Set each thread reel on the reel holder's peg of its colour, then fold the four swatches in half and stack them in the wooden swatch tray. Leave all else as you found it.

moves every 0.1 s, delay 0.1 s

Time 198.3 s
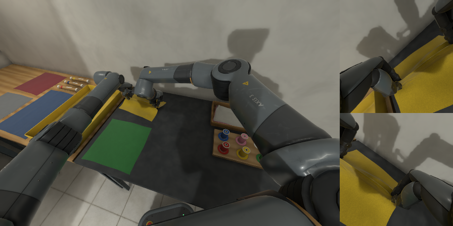C548 R478631384501600501539499592000t516538623i524550625m506549624r486543556e543548324 L436630403500600501462501408000t517463623i524449625m506454624r486457557e423577292 E488548

R500500500
R500500500
L500500500
hold
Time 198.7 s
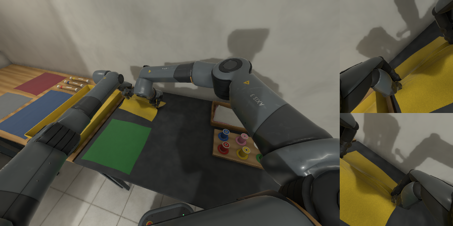C548 R478630384501600501539499592000t516538623i524550625m506549624r486543556e543548324 L436629403500600501462501408000t517463623i524449625m506454624r486457557e423577291 E488548

R500499500 L500499499
R500495499 L500494499
R500489498 L500488498
R500483497500499500500 L500482496
R500480497 L500478495500499500500
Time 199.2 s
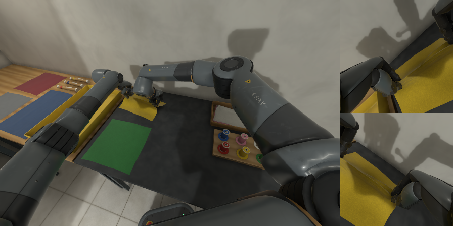C548 R478628384501600501539499592000t516538623i524550625m506549624r486543556e543546324 L436627402500600501462501408000t517463623i524449625m506454624r486457557e421577291 E488548

R500478497 L500476495
R500478496500499500500 L499477495
R499479495 L500478493499499499500
R499479494500499500500 L499478492
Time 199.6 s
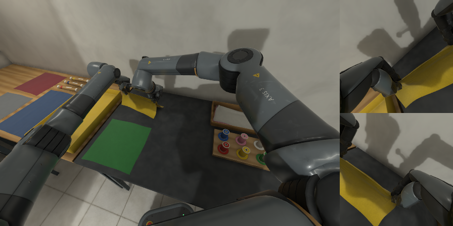C548 R478619383501600501537499593000t516538623i524550625m506549624r486543556e546541324 L435617400500600502462502407000t517463623i524449625m506454624r486457557e416577289 E488548

R499480492499499500500 L499479490499499500500
R499480491499498500500 L498479488499498500500
R500481491499498500500 L498480486500498500500
R499482489500498500500 L498482485500498500500
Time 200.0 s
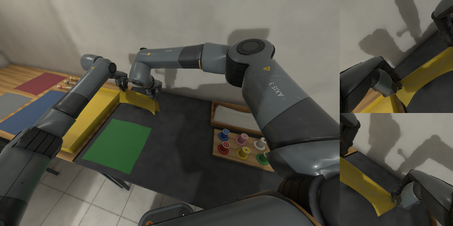C548 R478610380500600500535499594000t516538623i524550625m506549624r486543556e548536323 L435607396501600501465501406000t517463623i524449625m506454624r486457557e412576287 E488548

R498483487500498500500 L498484484499498500500
R498486486500498500500 L498486483499498500500
R499488484500498500500 L497489481499498500500
R499490482499498500500 L498491479499498500500
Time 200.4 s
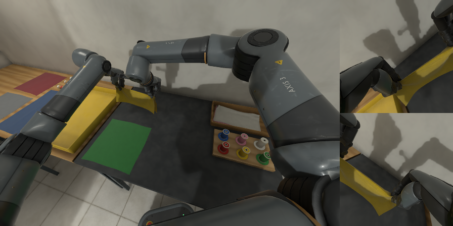C548 R477603374500600501532499595000t516538623i524550625m506549624r486543556e551531323 L434600389500600501468501405000t517463623i524449625m506454624r486457557e406578282 E488548

R498491481499498500500 L498492478500498500500
R498492481500497500500 L497493478500498500500e484503484
R498494484 L498494482
R499495488500499500500 L499495487499499500500
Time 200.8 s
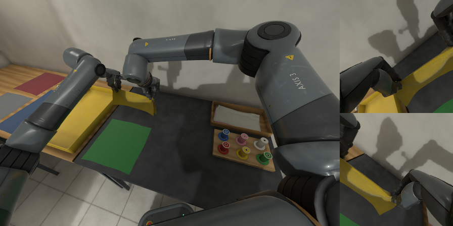C548 R477599366500600500529500596000t516538623i524550625m506549624r486543556e554528322 L433597380500600501471501404000t517463623i524449625m506454624r486457557e400580276 E488548

R500497494 L500498493
hold
hold
hold
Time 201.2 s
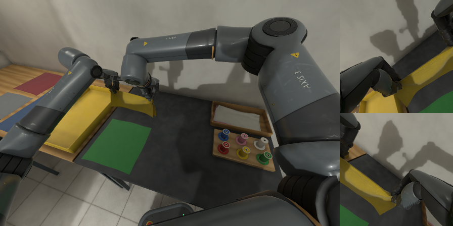C548 R476597363500600500528500596000t516538623i524550625m506549624r486543556e555527321 L432595376500600500472500404000t517463623i524449625m506454624r486457557e397580274 E488548

hold
hold
hold
hold
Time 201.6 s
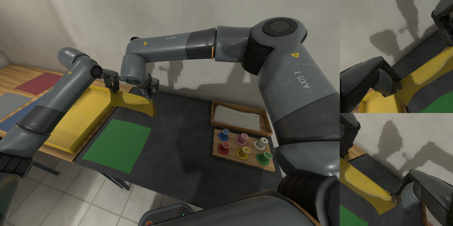C548 R476597363500600500528500596000t516538623i524550625m506549624r486543556e555527321 L432595376500600500472500404000t517463623i524449625m506454624r486457557e398580274 E488548

hold
hold
hold
B500500497
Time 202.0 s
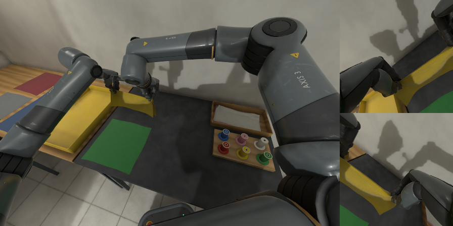C548 R476598363500600500528500596000t516538623i524550625m506549624r486543556e554527321 L432596376500600500472500404000t517463623i524449625m506454624r486457557e398580274 E488548

B500500487
B500500473
R502500500 L502500501 B500500458
R504500501 B500500447
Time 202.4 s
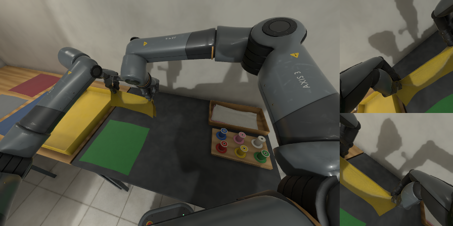C548 R477598363500600500528500596000t516538623i524550625m506549624r486543556e555527322 L432596376500600500472500404000t517463623i524449625m506454624r486457557e398580274 E488548

B500500437
L502499500 B500500430
B500500426
B500500425
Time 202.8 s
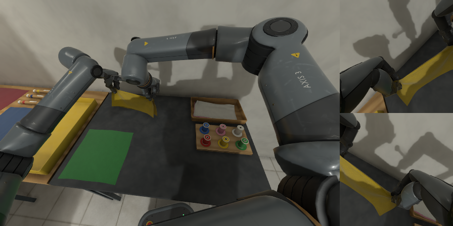C548 R477598363500600500528500596000t516538623i524550625m506549624r486543556e555527321 L433596376500600500472500404000t517463623i524449625m506454624r486457557e398580274 E488548

B500500425
B500500428
B500500434
B500500443
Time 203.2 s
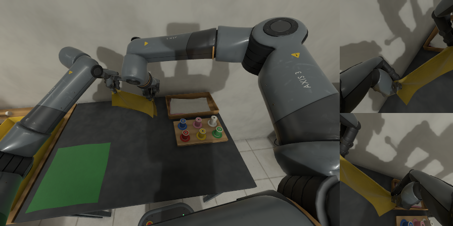C548 R477598363500600500528500596000t516538623i524550625m506549624r486543556e555527321 L433596376500600500472500404000t517463623i524449625m506454624r486457557e398580274 E488548

B500500454
B500500467
R498500499 L498500499501500499500 B500500481
hold
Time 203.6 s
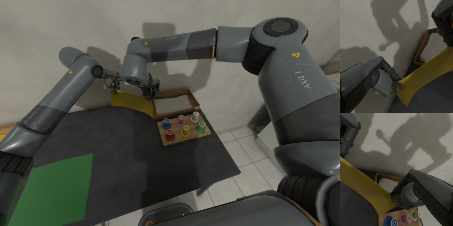C548 R477598363500600500528500596000t516538623i524550625m506549624r486543556e555527321 L433595376500600500472500404000t517463623i524449625m506454624r486457557e398580274 E488548

L497500499
L498500499
hold
hold
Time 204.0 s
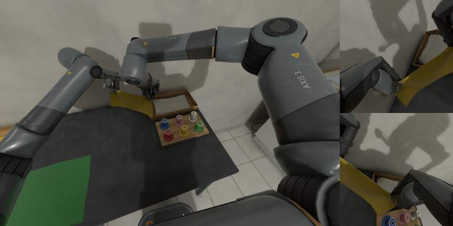C548 R477598363500600500528500596000t516538623i524550625m506549624r486543556e555527321 L432596376501600500472501404000t517463623i524449625m506454624r486457557e398580273 E488548

hold
R506500501500498500500 L506500498500498500500
R513500503500496500500 L513500497500496500500
R520501506500494500500 L520501496500494500500
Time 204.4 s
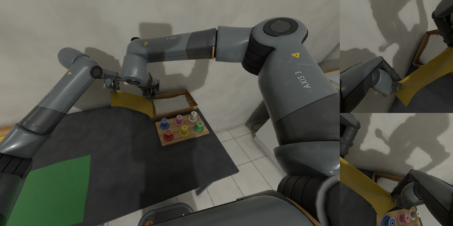C548 R478598363500600500527500596000t516538623i524550625m506549624r486543556e556527321 L433596376501600501473501404000t517463623i524449625m506454624r486457557e398580273 E488548

R524501507500493500500 L525501495500493500500
R525501507500492500500 L526501495500492500500
R524501507500492500500 L525501495500492500500
R524501507500492500500 L525501495500493500500
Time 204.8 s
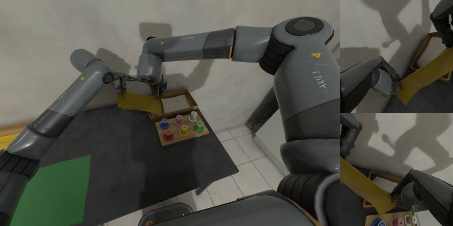C548 R487598366500600500517500599000t516538623i524550625m506549624r486543556e566526320 L442596374501600501483501401000t517463623i524449625m506454624r486457557e400583275 E488548

R525501507500493500500 L524501495500493500500
R525501507499493500500 L525500495500492501500
R525501507499492500500 L525500495500492501500
R525501508500492500500 L525501495500492500500
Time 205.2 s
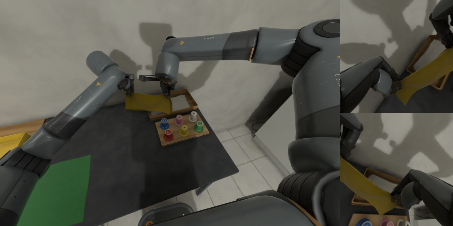C548 R497599370500600500506500600000t516538623i524550625m506549624r486543556e578527316 L453596372500600501495501400000t517463623i524449625m506454624r486457557e405585278 E488548

R525501508500492500500 L525501494500492500500
R524501507500492500500 L524501494500492500500
R524501507500493500500 L524501495500493500500
R525501507500493500500 L525501495500493500500
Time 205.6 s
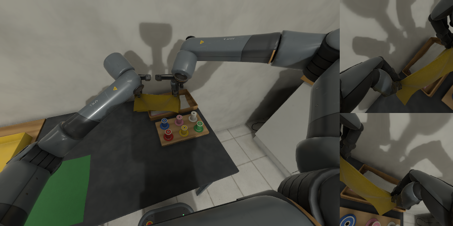C548 R508599373500600500493500600000t516538623i524550625m506549624r486543556e588528312 L464597370500600500507500400000t517463623i524449625m506454624r486457557e411586281 E488548

R525501507500492500500 L525501495500492500500
R525501507500492501500 L525501495500492500500e516498510
R524501507500492501500 L525501495500492500500
R524501508500492500500 L524501495500492500500
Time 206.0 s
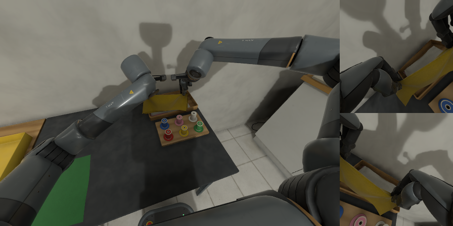C548 R519599376500600500482500598000t516538623i524550625m506549624r486543556e597529306 L475597368500600500518500402000t517463623i524449625m506454624r486457557e418586285 E488548

R524501507500492500500 L524500495499493500500
R520501506500494500500 L519500496499494500500
R514501504500496500500 L514500497500496500500
R506500502 L507501498
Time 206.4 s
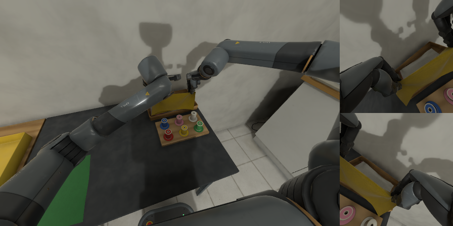C548 R528600379500600500471500596000t516538623i524549625m506549624r486543556e603530301 L484598366500600500529500404000t517463623i524449625m506454624r486457557e426586289 E488548

L501500499500499500500
hold
R500500500
hold
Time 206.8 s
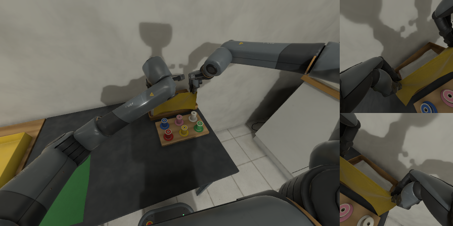C548 R530600380500600500470500595000t516538623i524549625m506549624r486543556e604531300 L486598365500600500531500405000t517463623i524449625m506454624r486457557e428586289 E488548

hold
hold
hold
hold
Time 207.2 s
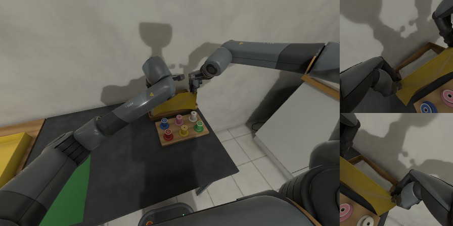C548 R530600380500600500470500595000t516538623i524549625m506549624r486543556e604531300 L486598365500600500531500405000t517463623i524449625m506454624r486457557e428586289 E488548

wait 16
R500503499500499500500e499496500 L500504499
R500508498e499498501 L500509498
R499512497 L500512498
R499515497 L501514498
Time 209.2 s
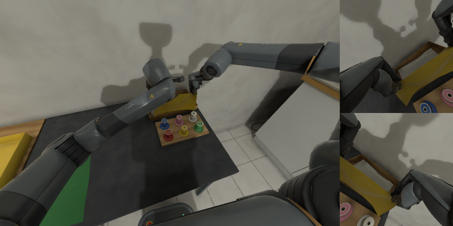C548 R530602380500600500469500595000t516538623i524549625m506549624r486543556e603530300 L486600365500600500531500405000t517463623i524449625m506454624r486457557e428587288 E488548

R500515498 L500516498
R500515499 L500516499
R500515500 L499515500
R499514502 L499515501
